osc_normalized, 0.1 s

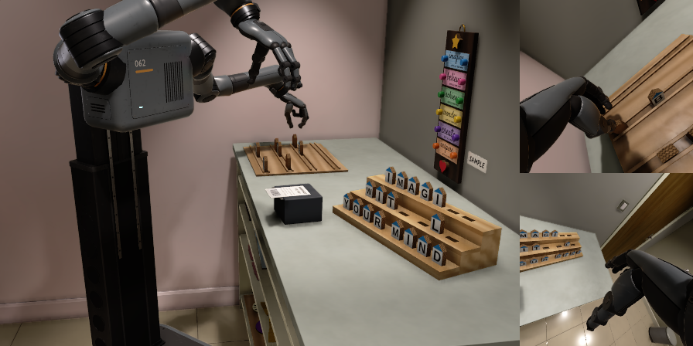R 505 -20 1240, 0 0 -100, 100 0 0, 96, tips 17 -13 122, 29 106 123, 6 107 125, -18 107 121. L 44 826 929, 1 -1 -100, -79 -62 0, 21, tips 17 -28 124, 25 -66 124, 6 -65 124, -13 -40 66. Base. Camera 1165 -988 1400, -56 77 -30, 81 58 -1

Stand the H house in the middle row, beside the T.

[0.000, 0.000, 0.000, 0.000, 0.000, 0.000, -1.00, 0.000, 0.000, 0.000, 0.000, 0.000, 0.000, 0.000, 0.000, 0.000, 0.000, 0.000, 0.000, -0.033, 0.029, -0.009, -0.007, 0.004, 0.049, 0.57, 0.000, 0.000, 0.000, 0.000, 0.000, 0.000, 0.000, 0.000, 0.000, 0.000, 0.000, 0.000, 0.000, 0.000, 0.000]
